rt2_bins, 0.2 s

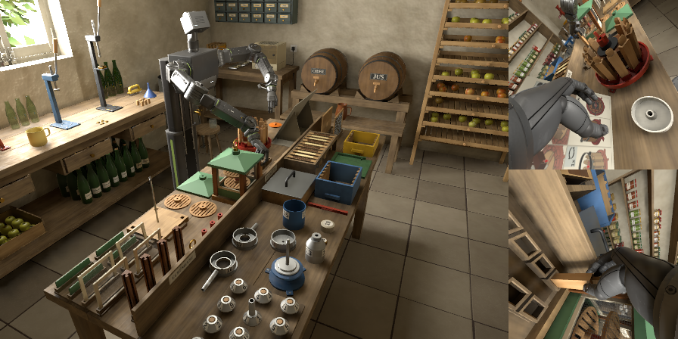R 653 -353 118, 1 -47 -88, 100 1 0, 11, tips 13 29 104, 21 52 105, 6 52 105, -8 34 50, -17 34 45. L 431 244 179, 0 0 -100, -48 88 0, 47, tips 12 -9 105, 20 -68 105, 5 -69 106, -8 -34 56, -18 -33 50. Base. Camera 1334 -1715 907, -41 78 -47, 89 46 -2

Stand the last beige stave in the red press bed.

0 128 128 133 128 128 128 255 128 128 128 128 128 128 128 128 128 128 129 127 128 128 127 128 128 128 128 128 128 105 128 128 128 128 128 128 128 128 128 128 128 128 128 128 128 128 128 128
